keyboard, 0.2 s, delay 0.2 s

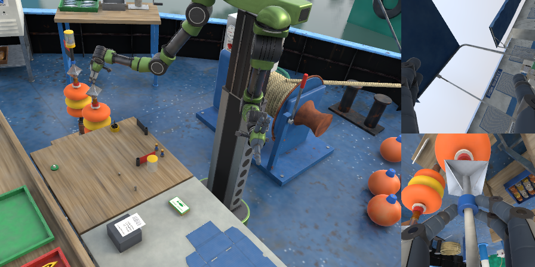R -550 1140 1856, -35 94 -3, 0 -3 -100, 21, tips 0 -21 145, 12 18 146, -12 16 146. L 286 747 914, -10 -59 -80, -7 81 -58, 126, tips 0 75 145, 12 -74 147, -12 -74 147. Base. Camera 2178, 6 63 78, 100 -10 0

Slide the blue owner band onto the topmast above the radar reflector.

R> z16 thumb 0 -7 0 index 0 7 0 middle 0 10 0
